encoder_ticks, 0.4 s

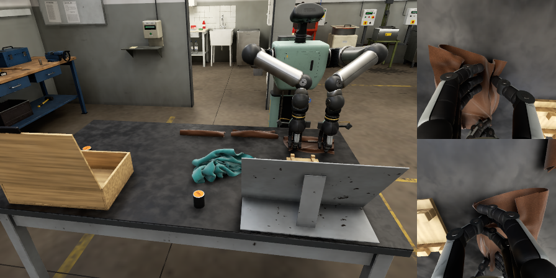R joints 107 17 -120 88 -66 17 -12, 571 -95 21, 0 1 -100, -99 12 0, 0, tips 0 -4 143, 23 -7 142, 0 11 149, -23 -9 142. L joints 106 8 -120 79 -66 21 -26, 583 50 18, -2 0 -100, 99 -12 -2, 15, tips 0 18 145, 23 -14 147, 0 -14 147, -23 -15 147. Torso joints 689. Base. Camera 1741 -428 666, -88 -7 -46, -6 100 -3
3269,2239,688,3052,1301,2242,1912,0,0,-4,143,23,-7,142,0,11,149,-23,-9,142,3252,2144,685,2950,1295,2287,1755,15,0,18,145,23,-14,147,0,-14,147,-23,-15,147,689,0,0,2048

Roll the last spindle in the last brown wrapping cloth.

3269,2239,688,3051,1301,2242,1912,1,0,11,134,23,-7,142,0,-10,141,-23,-10,142,3250,2147,686,2957,1294,2284,1759,1,0,11,145,23,-6,147,0,-6,147,-23,-6,147,689,0,0,2048
